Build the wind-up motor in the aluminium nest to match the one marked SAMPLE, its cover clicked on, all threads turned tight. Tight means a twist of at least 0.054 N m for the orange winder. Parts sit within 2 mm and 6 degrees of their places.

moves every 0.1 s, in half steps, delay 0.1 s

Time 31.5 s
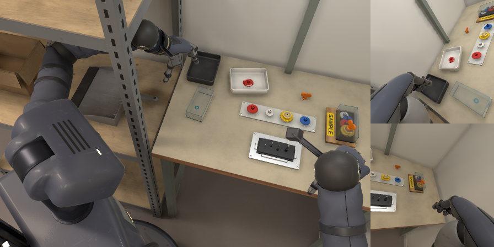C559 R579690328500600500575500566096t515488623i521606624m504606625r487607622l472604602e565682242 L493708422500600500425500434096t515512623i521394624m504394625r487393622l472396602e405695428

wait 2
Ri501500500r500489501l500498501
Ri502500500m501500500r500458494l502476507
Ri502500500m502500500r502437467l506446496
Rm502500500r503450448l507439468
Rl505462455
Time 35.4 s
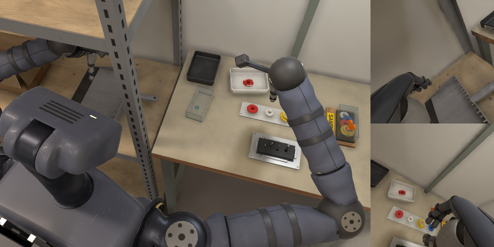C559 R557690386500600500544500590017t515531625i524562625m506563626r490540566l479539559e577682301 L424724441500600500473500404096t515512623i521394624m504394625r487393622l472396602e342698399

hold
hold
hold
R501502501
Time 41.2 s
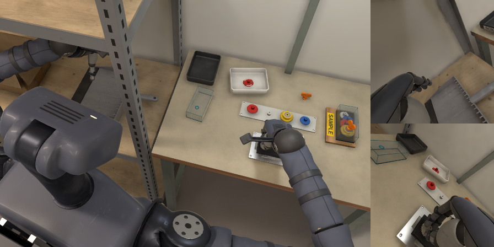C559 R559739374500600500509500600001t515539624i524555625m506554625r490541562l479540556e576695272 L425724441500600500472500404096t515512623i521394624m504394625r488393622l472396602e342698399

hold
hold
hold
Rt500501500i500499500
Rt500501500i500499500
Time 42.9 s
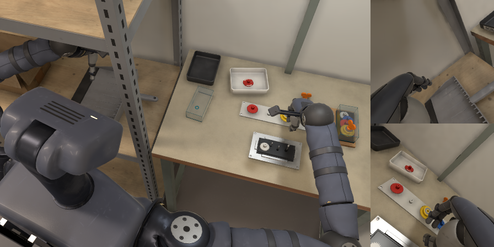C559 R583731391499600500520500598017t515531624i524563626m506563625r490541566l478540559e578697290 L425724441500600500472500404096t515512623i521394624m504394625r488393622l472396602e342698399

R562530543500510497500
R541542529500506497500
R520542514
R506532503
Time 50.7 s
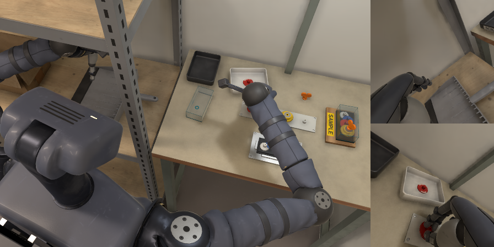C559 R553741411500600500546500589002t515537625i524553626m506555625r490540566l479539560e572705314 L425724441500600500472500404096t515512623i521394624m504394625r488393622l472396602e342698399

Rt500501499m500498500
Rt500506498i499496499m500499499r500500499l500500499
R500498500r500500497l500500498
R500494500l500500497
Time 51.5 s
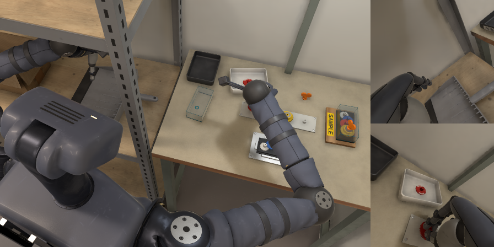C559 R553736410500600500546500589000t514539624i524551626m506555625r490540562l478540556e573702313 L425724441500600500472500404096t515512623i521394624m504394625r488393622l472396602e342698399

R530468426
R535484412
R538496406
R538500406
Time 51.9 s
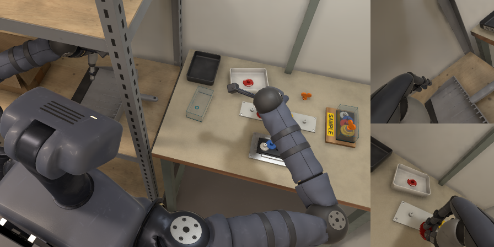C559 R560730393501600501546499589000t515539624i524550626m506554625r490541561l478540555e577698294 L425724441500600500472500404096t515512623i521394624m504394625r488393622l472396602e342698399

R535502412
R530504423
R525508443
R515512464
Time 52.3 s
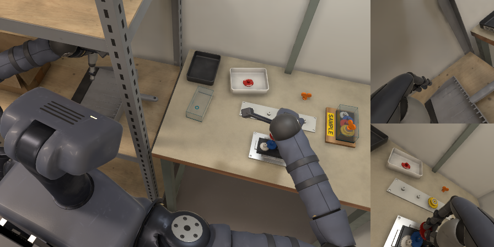C559 R567731375501600501546499589000t515539624i524550626m506554625r490541561l478540555e577694275 L425724441500600500472500404096t515512623i521394624m504394625r487393622l472396602e342698399

R507512482499500501500
hold
hold
hold
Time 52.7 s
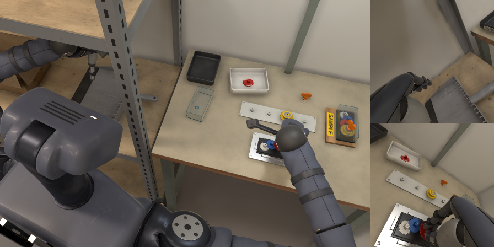C559 R568733372500600500546500589000t515539624i524550626m506554625r490541561l478540555e577693272 L425724441500600500473500404096t515512623i521394624m504394625r487393622l472396602e342698399

hold
R500502503
R500504503
R499506501
R500508500
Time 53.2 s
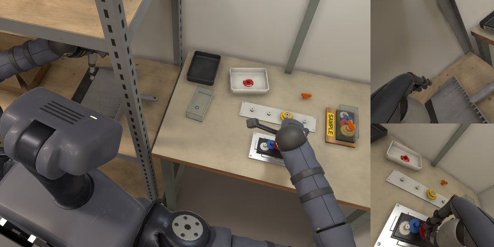C559 R568733372500600500546500589000t515539624i524550626m506554625r490541561l478540555e577693272 L425724441500600500472500404096t515512623i521394624m504394625r488393622l472396602e342698399

R500510500
R500510500
R500510500
R500510500
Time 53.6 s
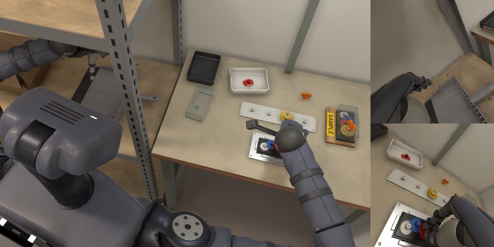C559 R568736372500600500546500589000t515539624i524550626m506554625r490541561l478540555e577694272 L425724441500600500472500404096t515512623i521394624m504394625r487393622l472396602e342698399

R500508500
R500508500
R500510500
R500508500
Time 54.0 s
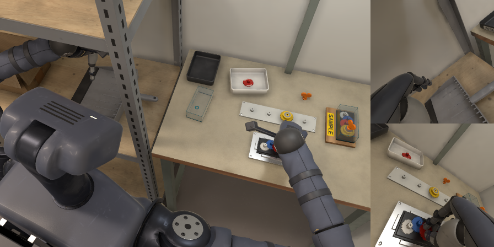C559 R568737372500600500546500589000t515538624i524550626m506554625r490541561l478540555e576694272 L425724441500600500472500404096t515512623i521394624m504394625r487393622l472396602e342698399

hold
hold
Rt501504499i500499500m500498499r500500499
R500498500t500501500m500499500r500500499
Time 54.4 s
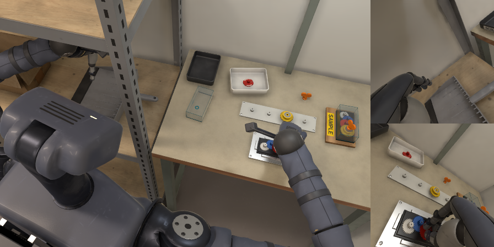C559 R568738372500600500546500589000t515538624i524550626m506554625r490541561l478540555e576694272 L425724441500600500472500404096t515512623i521394624m504394625r487393622l472396602e342698399

Rt500499500i500501500m500501500r500500501
R500496500t500498500i500503500m500502500r500500501
R500486500t500497500i501507502m500504500
R501474504t500496500i501508502m500505500
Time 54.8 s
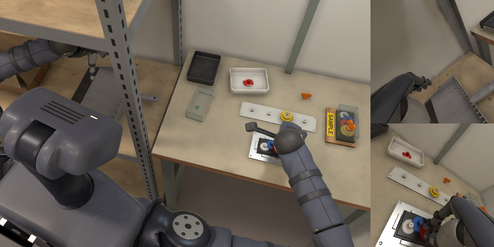C559 R568737372500600500546500589003t514536625i524550626m506556625r490541561l478540555e576694272 L425724441500600500472500404096t515512623i521394624m504394625r487393622l472396602e342698399

R509470525500498500500t500489500i500519499m500512500r500500502l500500502e505496527
R519474549500494500500t501486500i500519499m500514500
R529484573500492500500t501490500i499515498r500500502
R535494590500490500500r500500502l500500502
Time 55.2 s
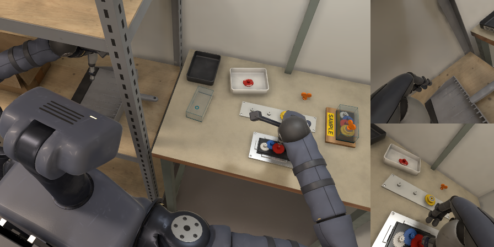C559 R572732382500600500542500591033t515523625i524570626m506571625r490541563l478540557e578695281 L425724441500600500472500404096t515512623i521394624m504394625r487393622l472396602e342698399

R537504597500490500500r500500502
R535514593501490499500
R528532572501492499500r500499501
R519546546501496499500r500499501l501499501
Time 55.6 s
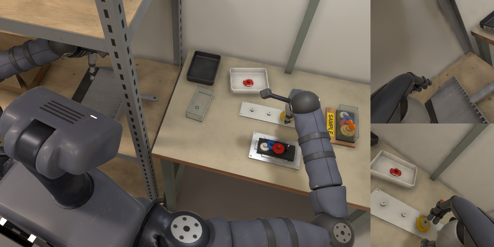C559 R579735401499600499536501593036t515522625i523572625m506572625r490541565l478540558e576700299 L425724441500600500473500404096t515512623i521394624m504394625r487393622l472396602e342698399

R509544522501498499500
R503534506
R500518500e501498496
Re503492494
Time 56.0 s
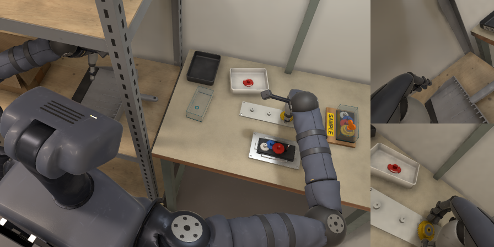C559 R580742404500600500535500594036t515522625i523572625m506572625r490540566l479539559e576702301 L425724441500600500472500404096t515512623i521394624m504394625r487393622l472396602e342698399

hold
hold
Rt500505500i500496500m500495500
R499502499t500506500i500495500
Rt500506500i500495500m500495500
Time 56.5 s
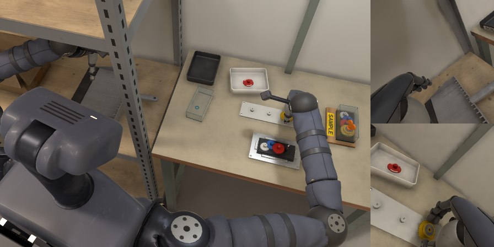C559 R580742404500600500535500594031t515524625i523570626m506570625r490540566l479539559e576701301 L425724441500600500472500404096t515512623i521394624m504394625r487393622l472396602e342698399

Rt500506500i500495500m500499500
Rt500501500i500495500
Ri500494500
Rt500503499i500499500m500498499
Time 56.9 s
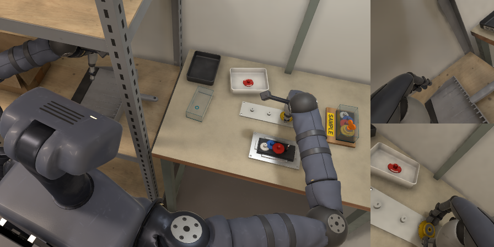C559 R580742404500600500535500594026t515526625i523565626m506569626r490540566l479539559e576701301 L425724441500600500472500404096t515512623i521394624m504394625r487393622l472396602e342698399

Rt500509498i500498499m500496499r500500499
Rt501513497i500496498m500495498r500500497l500500498
Rt501515496i499494498m500493498
Rr500500497l501500497
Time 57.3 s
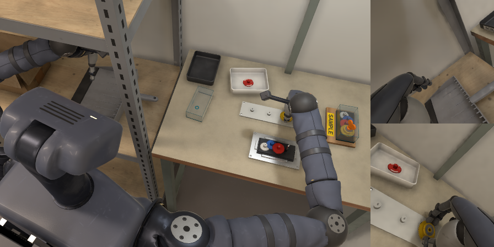C559 R580742404500600500535500594024t515527625i524565625m507569626r490540564l479539558e576701301 L425724441500600500472500404096t515512623i521394624m504394625r488393622l472396602e342698399

R500498500r500500497
R501490499t501512497r500500497l501501498
R500466497m499492497r500500497l500500498
R497446489
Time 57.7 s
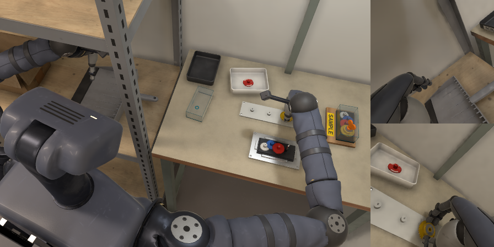C559 R580741403500600500535500594024t515528624i524565626m507569626r490540561l479540555e576701301 L425724441500600500472500404096t515512623i521394624m504394625r487393622l472396602e342698399

R494438463t502512497r500501497l500500498
R490444435
R487464413t502510498m500497499l500501498
R483486400t502511497i499493498r499501499
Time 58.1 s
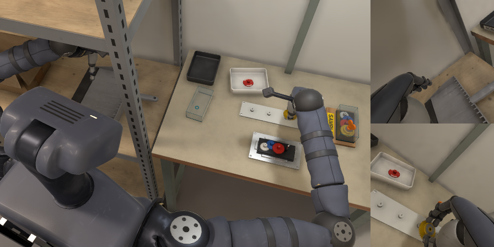C559 R579728394500600500535500594021t515529624i524565625m506566625r491541558l479540553e578696289 L425724441500600500472500404096t515512623i521394624m504394625r487393622l472396602e342698399

R483500403
R486506417t501511497r500501499l500501499
R489510442r500501499
R494514466
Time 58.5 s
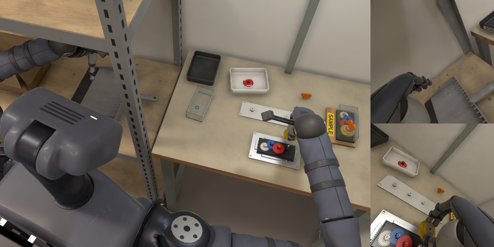C559 R576728376501600500535499594021t515530624i524565625m506566625r490541557l478541552e577693274 L425724441500600500472500404096t515512623i521394624m504394625r488393622l472396602e342698399

R497510486
hold
R500500500
hold
hold
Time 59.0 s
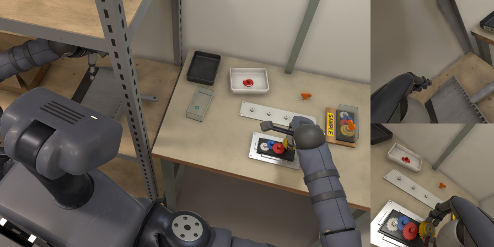C559 R575730372500600500535500594021t515530624i524565625m506566625r490542556l478541551e576691269 L425724441500600500472500404096t515512623i521394624m504394625r488393622l472396602e342698399

R500502500
R499504499
R499508499
R500510500
R501512501
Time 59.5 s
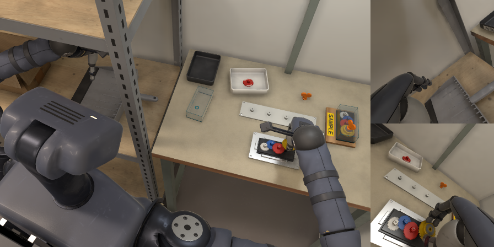C559 R575732371500600500535500594021t515530624i524565625m506566625r490542556l478541551e576692269 L425724441500600500472500404096t515512623i521394624m504394625r487393622l472396602e342698399

R501512501
R500508500
R499504499
hold
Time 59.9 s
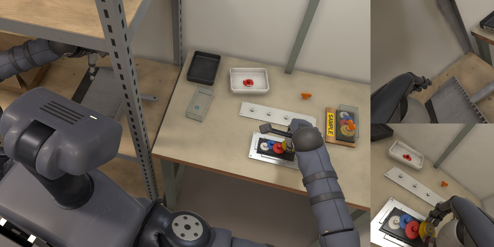C559 R575733371500600500535500594021t515530624i524565625m506566625r490542556l478541551e576692269 L425724441500600500472500404096t515512623i521394624m504394625r487393622l472396602e342698399

R501502499
R501504499
R500508500
R500510500
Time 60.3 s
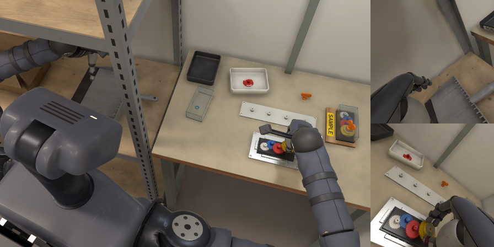C559 R575734371500600500535500594021t515530624i524565625m506566625r490542556l478541551e576692269 L425724441500600500472500404096t515512623i521394624m504394625r487393622l472396602e342698399

R500510500
R500510500
R500510500
R500510500
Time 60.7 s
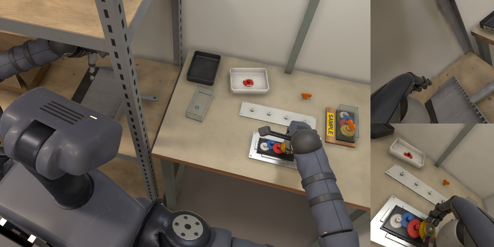C559 R575737371500600500535500594021t515530624i524565625m506566625r490542556l478541551e576692268 L425724441500600500472500404096t515512623i521394624m504394625r487393622l472396602e342698399

R500510500
Rt503511497i499492497r500501499
R501504499
hold
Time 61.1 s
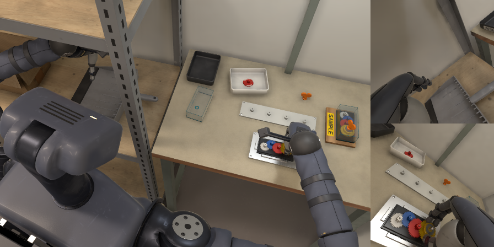C559 R575738371500600500535500594021t515529624i524564625m506566625r490543556l478541551e576692268 L425724441500600500472500404096t515512623i521394624m504394625r487393622l472396602e342698399

hold
R500502500t502509498i499494499m500498500
Rt501503500i500498500m500499500
R500500500t500499500i500501500m500501500
R500498500t500498500i500502500m500502500
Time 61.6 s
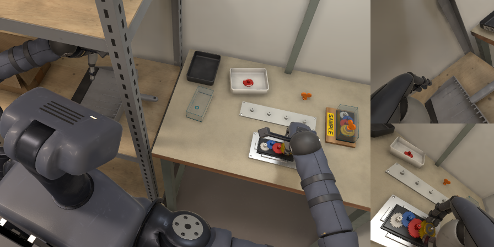C559 R575738371500600500535500594021t516529624i524565625m506566625r490543556l478541551e576692268 L425724441500600500472500404096t515512623i521394624m504394625r487393622l472396602e342698399

R500484500t500497500i500503500m500503500
R499466501t500496500i500504500m500504500
R494458503500504500500t500488500i500511500m500511500r500499502l500499503
R485462510500510500500t500481500i500519500m500519500r500498506
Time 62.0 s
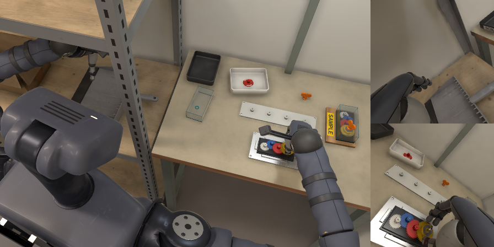C559 R575733372500600500535500594030t515525625i524569625m506570625r490543556l478541551e576692269 L425724441500600500472500404096t515512623i521394624m504394625r487393622l472396602e342698399

R458474529500528500500t500480500i500520500m500519500r500499504l501497504
R433486546500546500500t500486500r500499507l501499504e510518596
R417492557500556500500
R410496561499562499500r500499504l500501503
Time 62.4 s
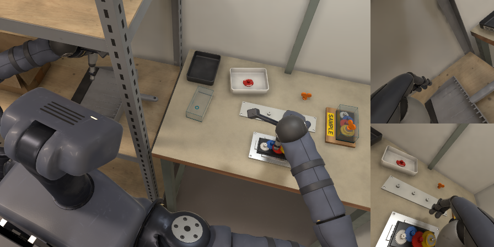C559 R564728379500600500557500582072t515504625i524590625m506590625r490540563l479539556e578695287 L425724441500600500472500404096t515512623i521394624m504394625r488393622l472396602e342698399

R408500561499564499500m501501500r500500502l500500502
R409500562500562500500e458508668
R409500559500562500500l500500501e447478655
R409500559499560499500e439426644
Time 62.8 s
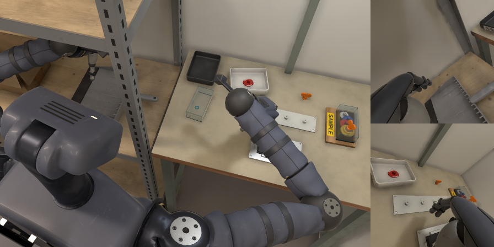C559 R545728392499600500588501547074t515502625i524591625m507591625r490540566l478539559e570697322 L425724441500600500472500404096t515512623i521394624m504394625r488393622l472396602e342698399

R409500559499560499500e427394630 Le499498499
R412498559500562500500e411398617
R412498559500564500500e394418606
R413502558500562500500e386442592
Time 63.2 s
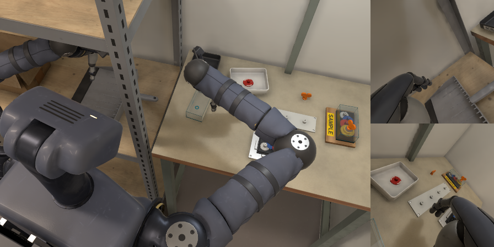C559 R525728405500600500600500503074t515502625i524591625m507592625r490540566l478540559e551677348 L425724441500600500473500404096t515512623i521394624m504394625r487393622l472396602e342698399

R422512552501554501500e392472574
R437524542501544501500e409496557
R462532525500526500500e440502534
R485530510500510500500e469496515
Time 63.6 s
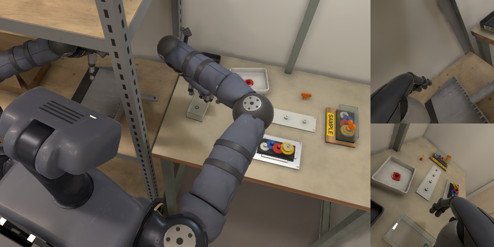C559 R510731415500600500594500466074t515502625i524591625m507592625r490540566l478540559e532673361 L425724441500600500472500404096t515512623i521394624m504394625r488393622l472396602e342698399

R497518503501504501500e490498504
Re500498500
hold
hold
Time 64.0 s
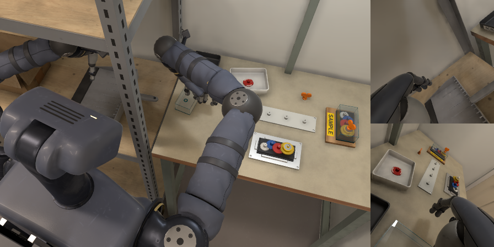C559 R509735416500600500593500463074t515502625i524591625m507592625r490540566l478540559e530673362 L425724441500600500472500404096t515512623i521394624m504394625r487393622l472396602e342698399

R487500510500502500500e480492506
R473500522500504500500e462502516
R459498530500506500500e451520522
R457500533500508500500e442530525
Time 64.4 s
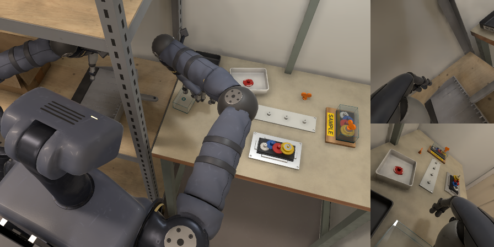C559 R506735418500600500592500462074t515502625i524591625m507592625r490540566l478540559e526672363 L425724441500600500472500404096t515512623i521394624m504394625r488393622l472396602e342698399

R465500527500508500500e449522518
R476500519
R489500509501502499500
hold
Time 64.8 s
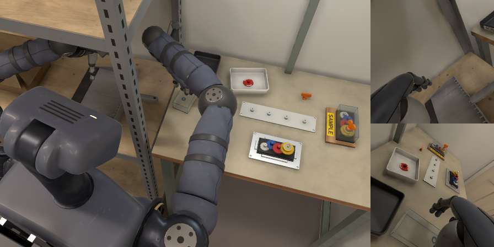C559 R498735424500600499590500457074t515502625i524591625m507592625r490540566l478540559e515677368 L425724441500600500472500404096t515512623i521394624m504394625r487393622l472396602e342698399

hold
R501518499t500503500i500497500m500497500
R501534499500502500500t500502500i499498500m500498500
R500538500t500507500i499495500m500496500r500500498l501500498
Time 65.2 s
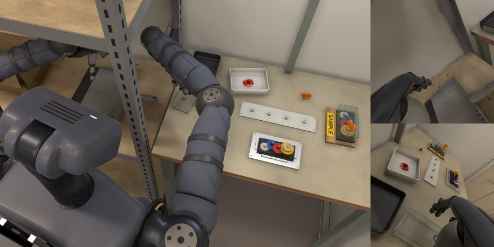C559 R499737424501600500590500456071t515503625i524589625m507590625r490540566l478540559e515679368 L425724441500600500472500404096t515512623i521394624m504394625r487393622l472396602e342698399

R500532500t499500500i500499500m500499500r499500500l501499500e500534503
R500518500t500504500i500497500m500497500r500500499
Rt500499500i500501500m499500500r500500501
Rl500500501
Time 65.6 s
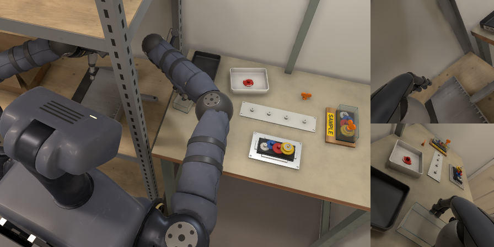C559 R499743425500600500590500456065t515507625i524586625m507587625r490540565l479539559e515684368 L425724441500600500472500404096t515512623i521394624m504394625r487393622l472396602e342698399

Ri500502500m500501500
Rt500502500i500495500m500496500
Rt500503500m500495500
Ri500495500m500495500
Rt500503500i500495500m500495500
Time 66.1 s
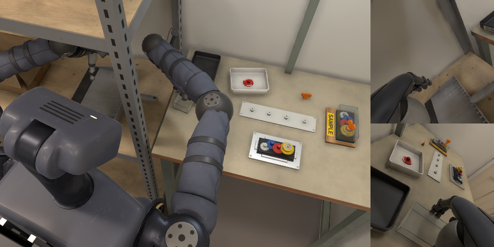C559 R499743425500600500590500456060t515508625i523583625m506584625r490540566l479539560e515684368 L425724441500600500472500404096t515512623i521394624m504394625r487393622l472396602e342698399

Rt500503500i500495500m500495500
Rt500503500i500495500m500495500
Rt500503500i500495500m500495500
Rt500502500i500499500m500499500
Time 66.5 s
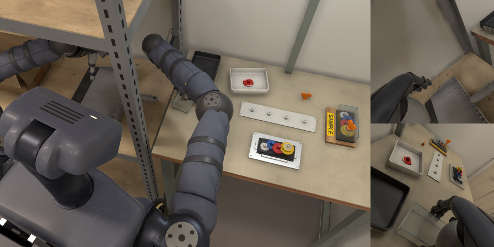C559 R499743425501600500590500456053t515510625i524578625m506578625r490540566l479539560e515684368 L425724441500600500472500404096t515512623i521394624m504394625r487393622l472396602e342698399

Rt500511499i500496499m500496499r500500498l500501498
Rt501520497i499492499m500493498r500500497l501500497
R500496500t501522497i499490499m500491498l501500497
R501478499t501523496i499487498m500488497r500500497l501500497
R503456497r500500497e504462496
